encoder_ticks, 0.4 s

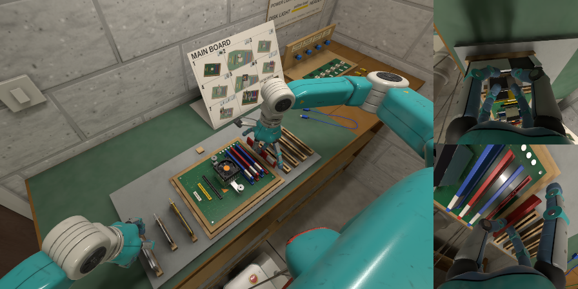R joints 61 51 -57 110 -100 93 -23, 423 -193 950, 0 6 -100, 2 -100 -6, 0, tips 0 -6 122, 82 0 119, 0 6 122, -83 0 118. L joints 65 76 -69 129 -99 65 113, 386 244 964, 17 -23 -96, 71 70 -4, 29, tips 0 21 123, 21 0 123, 0 -21 123, -21 0 123. Torso joints 480. Base. Camera 158 162 1521, 51 -35 -79, -58 -81 -2
2747,2629,1401,3304,908,3105,1781,0,0,-6,122,82,0,119,0,6,122,-83,0,118,2788,2917,1260,3519,924,2789,3339,29,0,21,123,21,0,123,0,-21,123,-21,0,123,480,0,0,2048

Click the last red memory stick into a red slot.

2763,2595,1392,3277,900,3108,1790,0,0,19,102,75,0,122,0,-27,91,-80,0,120,2788,2917,1260,3519,924,2788,3339,29,0,21,123,21,0,124,0,-22,123,-21,0,123,480,0,0,2048
